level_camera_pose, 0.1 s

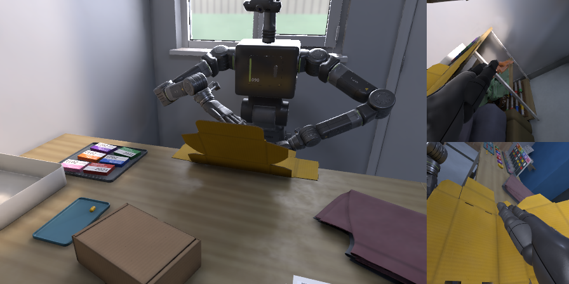R 47 428 1046, 12 99 -9, 78 -14 -60, 30, tips 56 104 74, 26 144 97, 5 153 102, -18 145 97, -40 121 88. L 227 613 1173, -37 93 3, 93 37 -6, 29, tips 56 -104 74, 27 -143 97, 5 -153 101, -18 -145 98, -40 -123 85. Base. Camera 1321, 0 40 92, 100 0 0
R512607512512599491578486440030t500500500i500500500m500500500r500500500l500500500 L557653543463593503593537494029t500500500i500500500m500500500r500500500l500500500 B500500500

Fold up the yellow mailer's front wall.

R512607512512599492578486440033t516486508i499492508m500496504r500499502l500500499 Li500501501l500501500
